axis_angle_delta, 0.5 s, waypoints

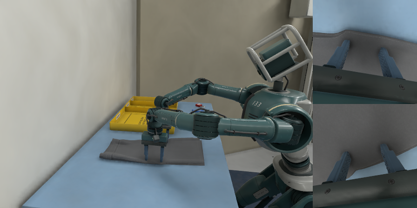R 547 -97 20, 0 2 -100, 100 0 0, 60. L 547 113 19, 1 0 -100, 100 -1 1, 58. Base. Camera 390 1132 555, 14 -95 -26, -99 -15 2

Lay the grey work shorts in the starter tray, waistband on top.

right position: 0.0 0.0 -0.8; rotation: -0.99 0.11 -0.01 0.7; gripper: 6.1
left position: 0.0 0.0 -0.6; rotation: 0.28 0.75 0.60 0.7; gripper: 6.1
base: 0.0 0.0 -0.1
